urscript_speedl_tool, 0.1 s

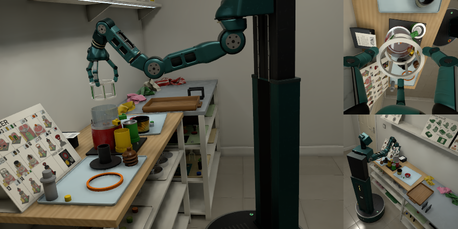R -337 218 1482, -1 100 0, 82 1 -57, 106, tips 0 -63 152, 54 31 153, -51 30 152. Base. Camera 1320, -2 26 96, 100 9 0

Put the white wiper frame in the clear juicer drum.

speedl(in_tool([-0.003, -0.045, 0.108, 0.04, -0.01, 0.11]), a=5)
rq_move(97)
set_thumb([0.000, 0.000, 0.000])
set_index([0.000, 0.000, 0.000])
set_middle([0.000, 0.000, 0.000])
set_base([0.000, 0.000, 0.00])
